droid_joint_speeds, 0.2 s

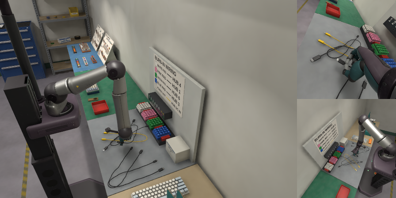R joints 24 69 -10 107 -107 -49 22, 363 -68 853, -18 9 -98, 46 89 0, 0, tips 18 38 107, 19 52 108, 6 45 62, -11 43 55, -22 42 50. Torso joints 855. Base. Camera 150 -1076 1838, 31 78 -54, 92 -38 -2

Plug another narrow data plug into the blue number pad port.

[0.27, -0.05, 0.24, 0.31, 1.01, 0.29, -0.26, 1.00, 0.000, 0.000, 0.000, 0.000, -0.006, -0.003, 0.000, 0.000, 0.000, 0.000, 0.000, 0.000, 0.000, 0.000, 0.000, 0.000, 0.000, 0.000, 0.00]
